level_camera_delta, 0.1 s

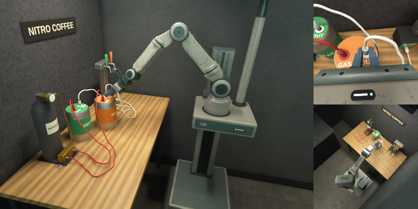R -291 528 1161, -75 64 15, 20 0 98, 14. Base. Camera 738, 2 45 89, 100 -4 0

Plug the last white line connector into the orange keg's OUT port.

R501498500500500500486 B500500500
